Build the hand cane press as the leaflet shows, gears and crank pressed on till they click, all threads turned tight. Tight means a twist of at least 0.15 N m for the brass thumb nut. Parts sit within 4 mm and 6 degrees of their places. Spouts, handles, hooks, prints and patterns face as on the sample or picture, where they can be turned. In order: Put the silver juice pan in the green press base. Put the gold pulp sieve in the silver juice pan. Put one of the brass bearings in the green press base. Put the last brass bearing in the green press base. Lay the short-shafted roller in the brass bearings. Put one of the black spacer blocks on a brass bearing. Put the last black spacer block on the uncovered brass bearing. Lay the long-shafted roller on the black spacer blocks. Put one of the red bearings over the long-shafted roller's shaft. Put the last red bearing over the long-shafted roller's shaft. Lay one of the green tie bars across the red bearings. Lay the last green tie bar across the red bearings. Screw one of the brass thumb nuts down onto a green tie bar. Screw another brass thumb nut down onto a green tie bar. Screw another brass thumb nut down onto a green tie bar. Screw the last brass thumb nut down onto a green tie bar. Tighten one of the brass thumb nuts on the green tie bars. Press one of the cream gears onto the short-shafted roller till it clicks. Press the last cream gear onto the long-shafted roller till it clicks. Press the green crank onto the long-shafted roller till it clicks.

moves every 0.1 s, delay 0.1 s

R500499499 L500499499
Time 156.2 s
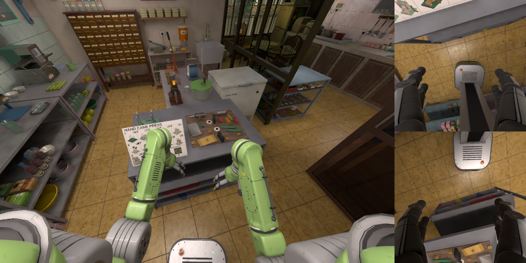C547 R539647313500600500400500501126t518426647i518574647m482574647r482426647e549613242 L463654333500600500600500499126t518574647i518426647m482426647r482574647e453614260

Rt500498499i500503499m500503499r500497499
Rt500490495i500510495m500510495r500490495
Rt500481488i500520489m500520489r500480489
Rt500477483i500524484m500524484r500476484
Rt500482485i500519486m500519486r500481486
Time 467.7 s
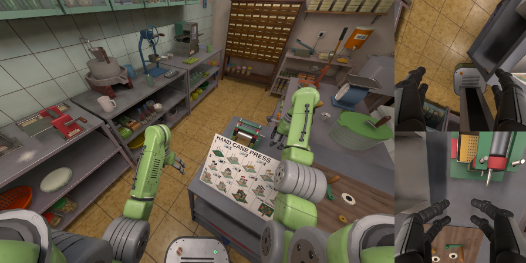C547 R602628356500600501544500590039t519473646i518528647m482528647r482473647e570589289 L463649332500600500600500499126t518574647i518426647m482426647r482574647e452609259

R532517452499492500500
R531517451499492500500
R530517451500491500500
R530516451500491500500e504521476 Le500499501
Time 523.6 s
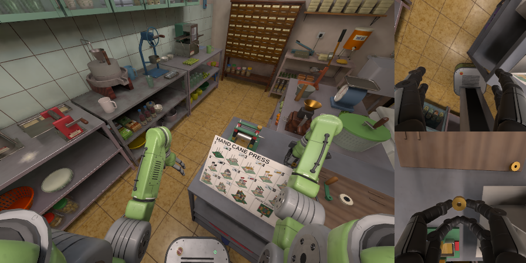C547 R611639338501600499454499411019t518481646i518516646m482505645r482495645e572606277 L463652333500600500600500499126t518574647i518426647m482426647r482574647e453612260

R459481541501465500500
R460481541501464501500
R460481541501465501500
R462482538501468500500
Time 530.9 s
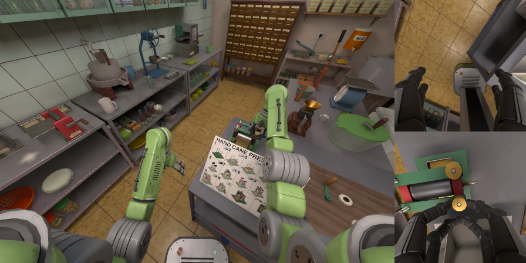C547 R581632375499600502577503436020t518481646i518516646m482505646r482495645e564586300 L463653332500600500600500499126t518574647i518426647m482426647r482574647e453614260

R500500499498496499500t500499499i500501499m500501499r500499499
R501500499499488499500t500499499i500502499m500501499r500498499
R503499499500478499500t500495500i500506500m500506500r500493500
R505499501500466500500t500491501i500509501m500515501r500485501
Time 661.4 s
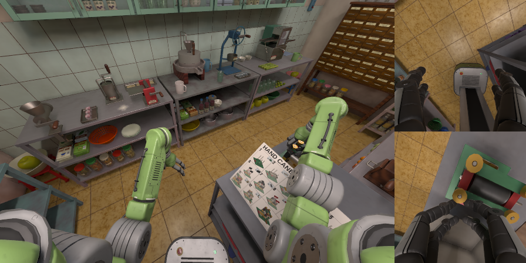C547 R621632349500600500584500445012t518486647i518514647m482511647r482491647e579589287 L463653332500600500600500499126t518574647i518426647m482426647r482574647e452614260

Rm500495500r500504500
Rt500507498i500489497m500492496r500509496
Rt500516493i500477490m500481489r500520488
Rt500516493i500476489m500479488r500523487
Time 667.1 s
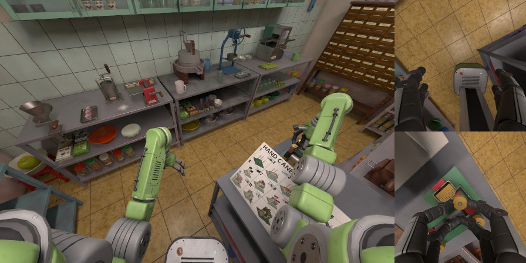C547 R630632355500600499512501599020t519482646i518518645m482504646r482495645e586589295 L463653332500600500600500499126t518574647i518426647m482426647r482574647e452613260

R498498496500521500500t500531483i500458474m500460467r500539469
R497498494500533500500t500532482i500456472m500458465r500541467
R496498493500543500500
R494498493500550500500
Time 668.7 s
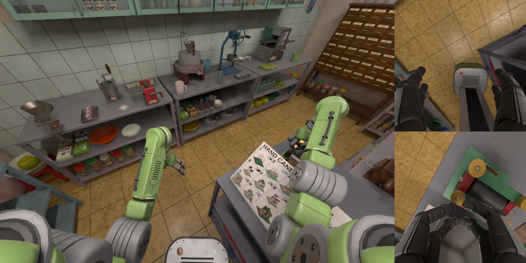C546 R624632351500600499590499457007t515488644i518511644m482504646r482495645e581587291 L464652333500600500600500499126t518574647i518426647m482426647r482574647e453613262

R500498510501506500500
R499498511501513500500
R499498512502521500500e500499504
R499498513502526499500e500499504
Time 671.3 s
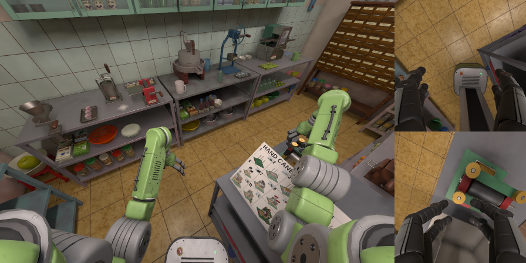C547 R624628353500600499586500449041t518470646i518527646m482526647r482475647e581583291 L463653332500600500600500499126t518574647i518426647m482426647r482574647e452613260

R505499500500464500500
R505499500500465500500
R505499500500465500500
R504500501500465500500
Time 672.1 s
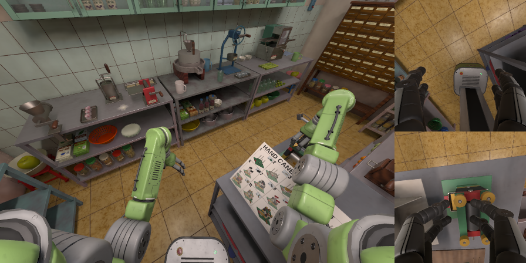C547 R628628355500600500590500543038t518473646i518527646m482527647r482474647e585587294 L463653332500600500600500499126t518574647i518426647m482426647r482574647e452613259

R500507500e500504501
R499506499500499499500e499501500
Re499500500
R498501498500500500500
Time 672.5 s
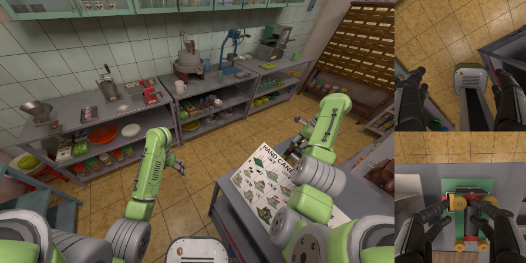C547 R629632355500600500587500549038t518473646i518527646m482527647r482474647e585589294 L463653332500600500600500499126t518574647i518426647m482426647r482574647e452613259

R499499499
hold
Rt500502500i500498500m500498500r500502500
Rt500504500i500496500m500495500r500505500
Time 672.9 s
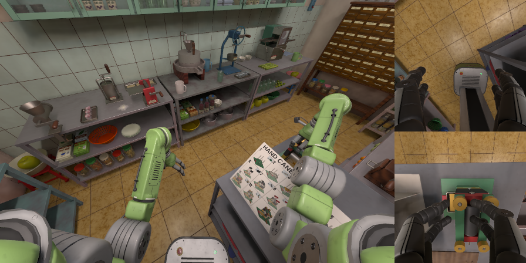C547 R629632355500600500587500549038t518473646i518527646m482526647r482474647e585589294 L463653332500600500600500499126t518574647i518426647m482426647r482574647e452613259

Rt500504500i500496500
Rt500504500i500496500m500495500r500505500
Rt500504500i500496500m500495500r500505500
Rt500504500i500496500m500495500r500505500
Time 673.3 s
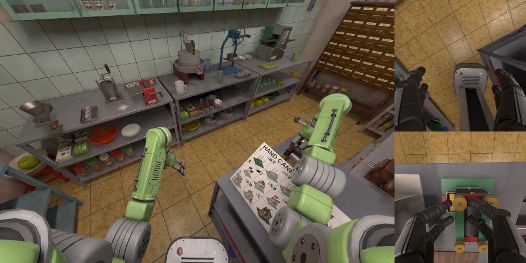C547 R629632355500600500587500549028t518478646i518522646m482521647r482479647e585589294 L463653332500600500600500499126t518574647i518426647m482426647r482574647e452613259

Rt500504500i500496500m500495500r500505500
Rt500499500i500496500m500495500r500505500
Ri500501500m500495500r500505500
Ri500501500m500495500r500505500
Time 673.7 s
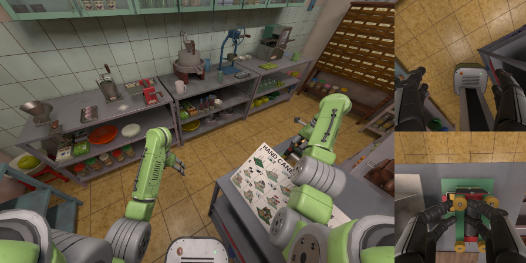C547 R629632355500600500587500549024t518480647i518519647m482515647r482485647e585589294 L463653332500600500600500499126t518574647i518426647m482426647r482574647e452613259

Rm500495500r500505500
Rm500495500r500505500
Rm500495500r500505500
Rm500495500r500505500
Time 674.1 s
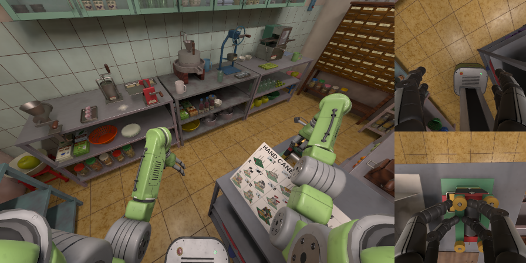C547 R629632355500600500587500549025t518479646i518520647m482509647r482491647e585589294 L463653332500600500600500499126t518574647i518426647m482426647r482574647e452613259

Rt500505499i500493498m500493497r500507497
Rt500518493i500474489m500476486r500524486
Rt500501500i500499500m500497499r500503499
Rt500512495i500481492m500480490r500520490
Rt500525488i500465481m500465476r500535476
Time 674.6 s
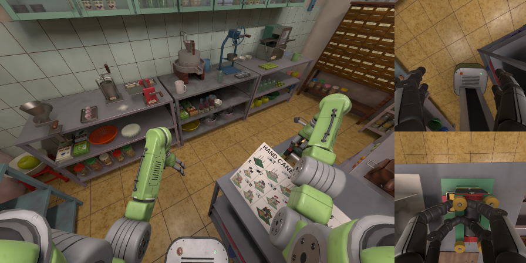C547 R629632355500600500587500549021t518481646i518518646m482506646r482494646e585589294 L463653332500600500600500499126t518574647i518426647m482426647r482574647e452613259

Rt500532482i500456471m500457465r500543465
R499498499500501500500
R497498498500509500500t501531482
R496498497500518500500
R496498497501522500500t501531483
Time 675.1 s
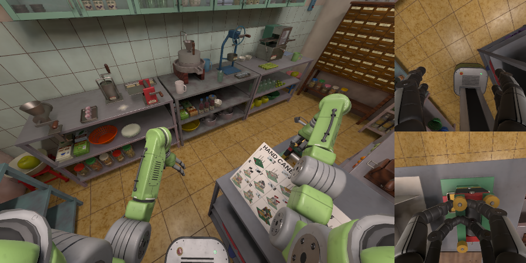C547 R628633355500600499591500541019t518483645i518517646m482505646r482496646e585589294 L463653332500600500600500499126t518574647i518426647m482426647r482574647e452613259

R495498498501523500500
R496498498500516500500
R498498499500507500500
hold
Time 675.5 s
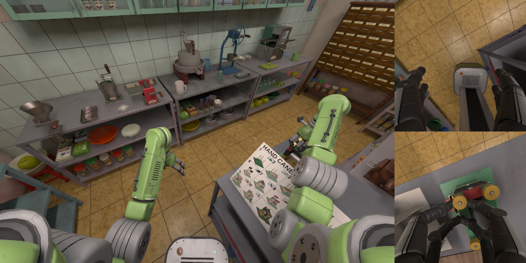C547 R627633354500600499598500517018t517483645i518517646m482505646r482496646e584587293 L463653333500600500600500499126t518574647i518426647m482426647r482574647e452613260

hold
R497498502500510500500
R495498501501520500500
R495498502501524500500e498500500
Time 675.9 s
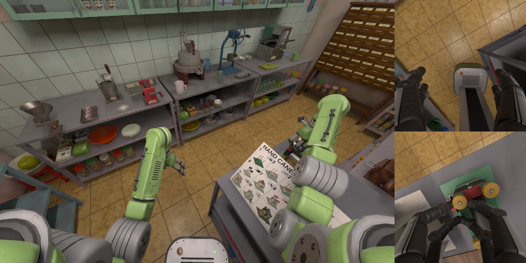C547 R627633354500600499600500508017t517483645i518516645m482505646r482496646e584586293 L463653333500600500600500499126t518574647i518426647m482426647r482574647e452613260

R495498503501523500500e498502502
R496498504501515500500e499501502
Ri499458472
Ri499458472
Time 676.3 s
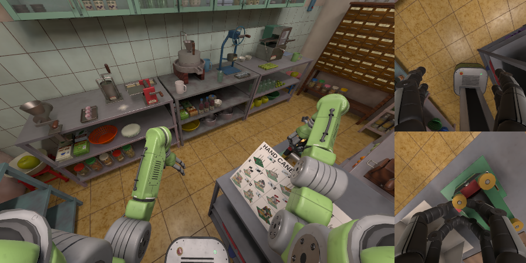C547 R626632354500600500599500483018t516483645i518516645m482505646r482496646e583586293 L463652333500600500600500499126t518574647i518426647m482426647r482574647e453613260

R499498502i498457472
Ri498457472
Ri498458472
R499498502500502500500i498457472
R497498503500510500500i498457472
R496498503501517499500i498457472e498499501
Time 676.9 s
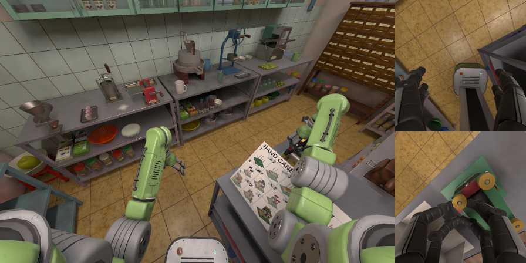C547 R626632354500600499598500482018t516483645i518516645m482505646r482496646e583586293 L463652333500600500600500499126t518574647i518426647m482426647r482574647e453613260

R496499503501521499500i497457471e498502501
R496499503501521500500i497457471e499500502
R497498503501514500500i497457471e500499502
hold
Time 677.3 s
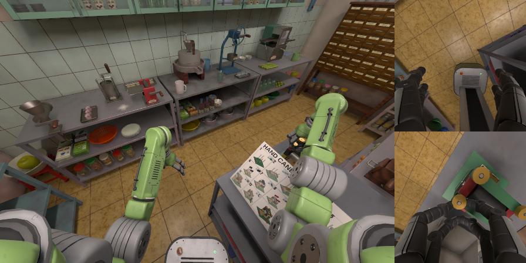C547 R625632354500600499590499457017t516483645i518516645m482505646r482496646e582586293 L463652333500600500600500499126t518574647i518426647m482426647r482574647e453612260

hold
hold
Rt501516493i500476489m500475486r500525486
Rt500501500i500499500m500499500r500501500
Rt500499500i500501500m500501500r500499500
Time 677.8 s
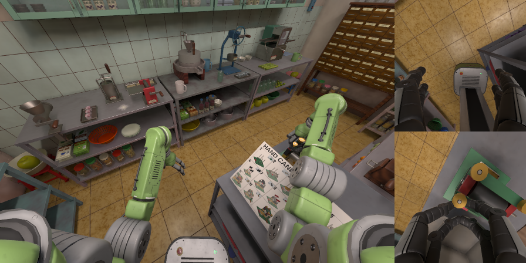C547 R624632355500600499588499453016t516484645i518516645m482505646r482495646e582586293 L464652333500600500600500499126t518574647i518426647m482426647r482574647e453612261

Rt501499499m500501499r500499499
Rt501499499i500500499m500501499r500499499
Rt501498499i500500499m500502499r500498499
Rt501491501i500507500m500512500r500488500
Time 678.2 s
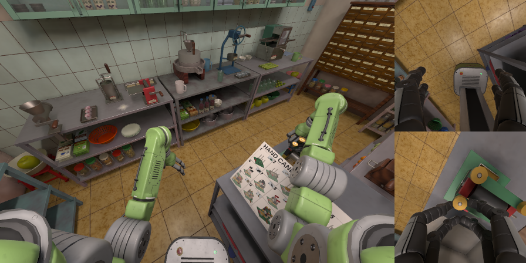C547 R624631355500600500588500452023t516481645i518520646m482508646r482493646e582586293 L463652333500600500600500499126t518574647i518426647m482426647r482574647e453612260

Rt502487501i500510500m500518501r500482501
R499499498t502491501r500484501
R499499498500500500500t501498500i500503500
R499497499t501503501i500498501m500504500
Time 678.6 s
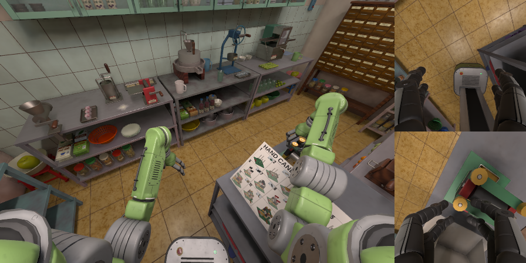C547 R624631355500600500588500452044t518469646i518529646m482523647r482478647e582586292 L463652332500600500600500499126t518574647i518426647m482426647r482574647e452612259

R499494499t500504501
R500489497500498500500t500503500i500498500
R502484494500494500500
R506485488500484500500
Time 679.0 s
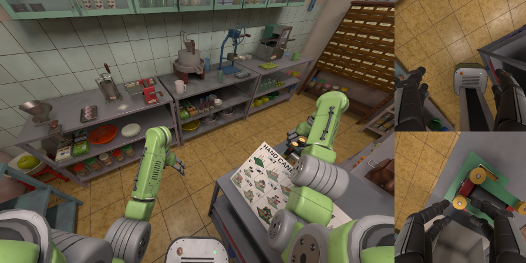C547 R625629355500600500588500453038t518473647i518527647m482526647r482474647e582584292 L463652332500600500600500499126t518574647i518426647m482426647r482574647e452612259

R512492479500472500500
R516497473500464500500
R518499471500462500500
R518499471500462500500
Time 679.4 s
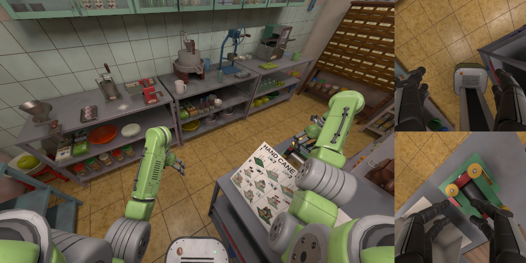C547 R630625347500600500599500488037t518474646i518527646m482527647r482474647e584584288 L463652332500600500600500499126t518574647i518426647m482426647r482574647e452612259

R517499472499462500500e506503487
R516498473499463500500e505498488
R515498474499464500500e505499488
R512502478500471500500e504502490
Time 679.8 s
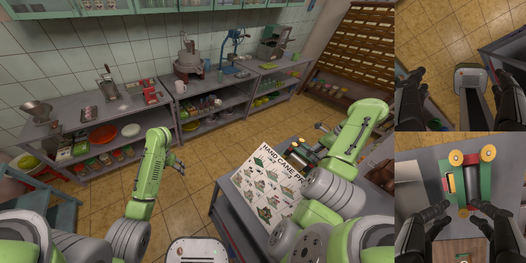C547 R638626335500600500590500543037t518474646i518527646m482527647r482474647e586587282 L463653332500600500600500499126t518574647i518426647m482426647r482574647e452613260

R507506486500483500500e502503494
R502509494499492500500e500504498
R500509498e500504500
R499508499e499504500
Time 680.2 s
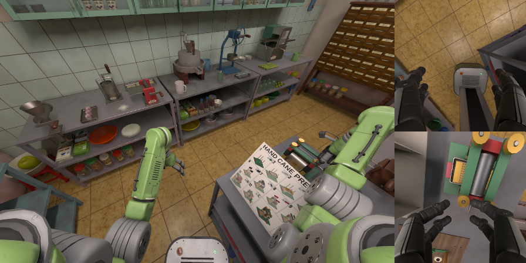C547 R641628329500600500574500568037t518474646i518527646m482527647r482474647e587588279 L463653333500600500600500499126t518574647i518426647m482426647r482574647e452613260

R499506499
R499504499
hold
hold
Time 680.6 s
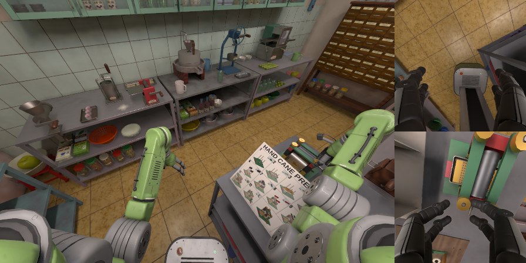C547 R642631329500600499573501568038t518474646i518527646m482527647r482474647e587590279 L463653332500600500600500499126t518574647i518426647m482426647r482574647e452613260

hold
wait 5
Rt500505500i500495500m500495500r500506500
hold
Rt500505500i500501500m500495500r500506500
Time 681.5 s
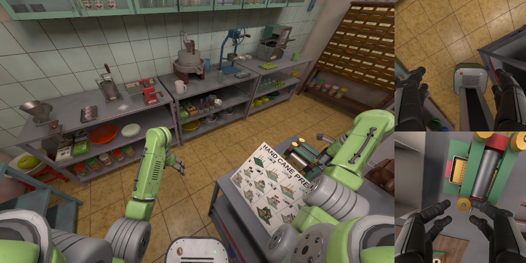C547 R642632329500600499573500568034t518476646i518526647m482524647r482477647e587590279 L463653333500600500600500499126t518574647i518426647m482426647r482574647e452613260

Rt500505500i500501500m500495500r500506500
Rt500505500m500495500r500506500
Rt500505500m500495500r500506500
Rt500505500m500495500r500506500
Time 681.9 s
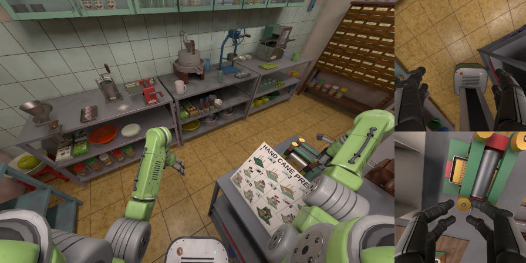C547 R642632329500600499573500568029t518482646i518527647m482519647r482483647e587590279 L463653333500600500600500499126t518574647i518426647m482426647r482574647e452613260

Rt500504500m500495500r500506500
Rt500504500m500494500r500506500
Rt500505500m500494500r500506500
Rt500499500m500494500r500506500
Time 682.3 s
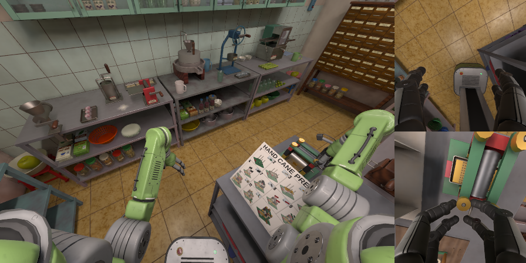C547 R642632329500600499573500568024t518487647i518527647m482512647r482491647e587590279 L463653333500600500600500499126t518574647i518426647m482426647r482574647e452613260

Rm500494500
Rt500502499i500498499m500498499r500502499
Rt500514494i500481494m500483491r500517490
Rt500526487i500464484m500468478r500533477
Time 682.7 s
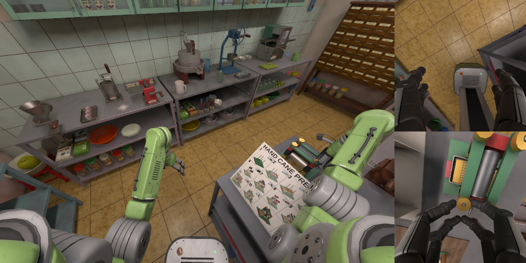C547 R642632329500600499573501568023t518487647i518526646m482508647r482494647e587590279 L463653333500600500600500499126t518574647i518426647m482426647r482574647e452613260

Rt500534479i500454474m500458466r500542465
R499498499501504500500m500459467
R498498498501512500500
R496498497500522500500i500455474m500460468
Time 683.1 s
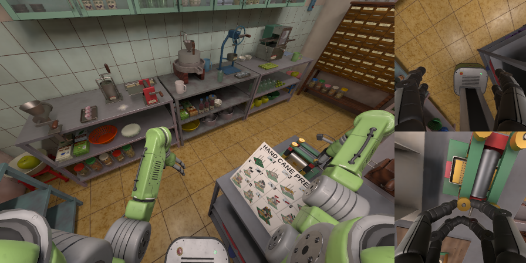C547 R641632329500600500575500566018t518490646i518524646m482506645r482497645e587590279 L463653333500600500600500499126t518574647i518426647m482426647r482574647e452613260

R495498497500532499500t501531480e496496497
R495498496500535499500e496500497
R495498496500530500500e497500498
R497498497500520500500
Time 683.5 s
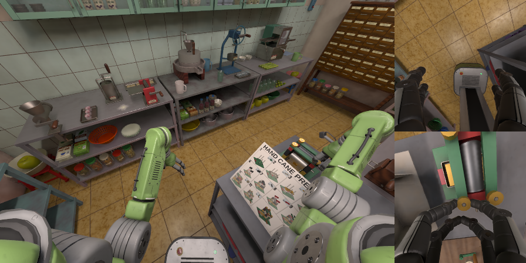C547 R639632328500600500597500526019t518490646i518524646m482506645r482497645e585589277 L463653332500600500600500499126t518574647i518426647m482426647r482574647e452613259

hold
hold
R500498496500502500500
hold
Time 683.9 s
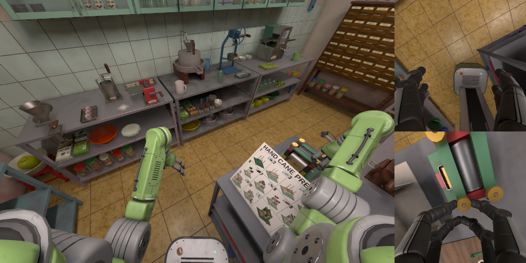C547 R639632328500600500599500515019t517490646i518524646m482506645r482497645e585589277 L463653332500600500600500499126t518574647i518426647m482426647r482574647e452613259

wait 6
Rt501520489i500470487m500473483r500527482
Rt500504499i500494499m500495498r500505498
Rt500499500i500501500m500501500r500499500
Rt500499500i500501500m500501500r500499500
R500499496t500499499i500501499m500501499r500499499
